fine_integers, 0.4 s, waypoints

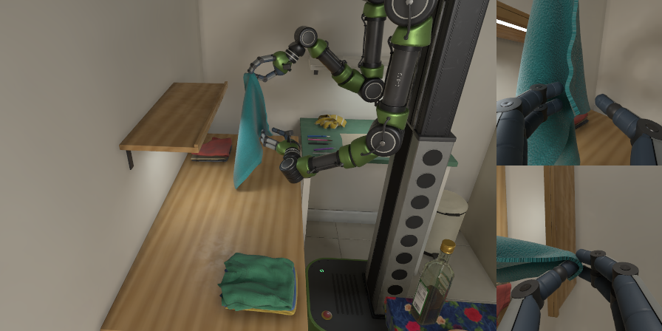R 506 -114 500, 92 33 -21, 19 7 98, 0, tips 0 -10 146, 12 4 147, -12 4 147. L 438 -90 261, 65 -73 21, -75 -66 0, 39, tips 0 28 145, 12 -27 146, -12 -27 146. Base. Camera 398 1243 891, 8 -86 -51, -100 -9 -1
50632,-11377,49977,11549,16310,13256,0,0,-978,14578,1151,443,14703,-1152,360,14729,43798,-8960,26148,15100,-6781,18621,3861,0,2832,14499,1151,-2741,14624,-1151,-2738,14630,0,0,0

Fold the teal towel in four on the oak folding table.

50620,-11378,49985,11544,16312,13253,0,0,1596,13084,1152,-1585,13648,-1151,-1690,13559,43976,-8818,26473,15101,-6780,18620,2560,0,2136,14496,1152,-2045,14620,-1151,-2042,14626,-1,1,-3
